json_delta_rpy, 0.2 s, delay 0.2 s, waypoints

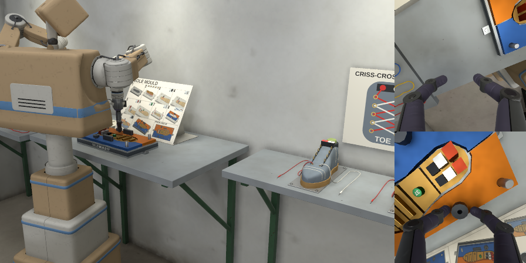R 399 -26 61, 0 0 -100, 80 60 0, 34, tips 0 -25 146, 0 25 146. L 349 240 161, 0 0 -100, -63 -78 0, 45, tips 0 31 146, 0 -31 146. Base. Camera -1235 -1091 593, 89 36 -28, 37 -93 0

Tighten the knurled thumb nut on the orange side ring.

{"right": {"position": {"x": 0.1, "y": 0.0, "z": 0.0}, "rotation": {"roll": 0.0, "pitch": 0.1, "yaw": 49.2}, "thumb": {"thumb_x": 0.0, "thumb_y": -0.2, "thumb_z": 0.0}, "index": {"index_x": 0.0, "index_y": -0.2, "index_z": -0.1}}, "left": {"position": {"x": -0.2, "y": 0.5, "z": 0.0}, "rotation": {"roll": 0.1, "pitch": 0.0, "yaw": -0.5}, "thumb": {"thumb_x": 0.0, "thumb_y": 0.5, "thumb_z": -0.4}, "index": {"index_x": 0.0, "index_y": -0.7, "index_z": 0.0}}}
